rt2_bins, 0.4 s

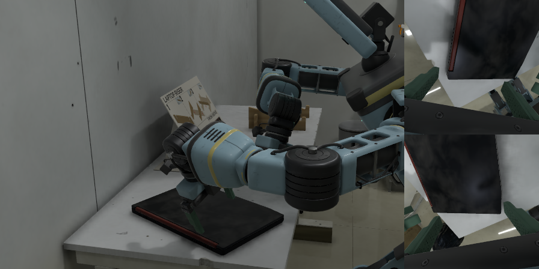R 421 112 110, 24 34 -91, -52 -75 -42, 108. L 526 270 101, -24 -33 -91, -51 -76 41, 110. Base. Camera 332 1320 609, 19 -94 -28, -98 -19 -4

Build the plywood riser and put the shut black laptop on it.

0 148 113 123 128 128 128 4 147 112 124 128 128 128 0 128 128 128
